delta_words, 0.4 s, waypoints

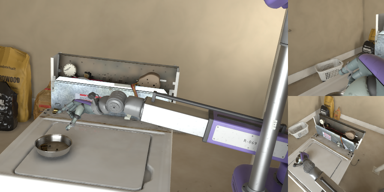R -262 560 1184, -70 66 -28, -50 -16 85, 64, tips 15 -9 122, 15 103 119, 6 36 87, -9 32 78, -18 32 70. Camera 1636, 3 35 94, 100 -9 0

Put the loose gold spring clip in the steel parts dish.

done
